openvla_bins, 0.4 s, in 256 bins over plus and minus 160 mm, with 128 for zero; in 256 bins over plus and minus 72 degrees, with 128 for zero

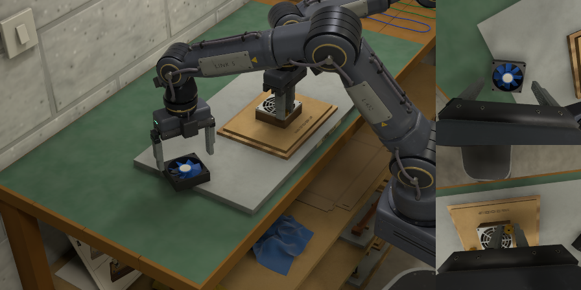R 152 -79 1626, 4 81 59, -59 49 -64, 25. L -69 23 1514, 4 81 59, 90 -29 34, 104. Base. Camera 986, -4 -81 -59

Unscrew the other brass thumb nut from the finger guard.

128 128 128 131 197 178 57 128 128 128 128 128 128 241 128 128 128
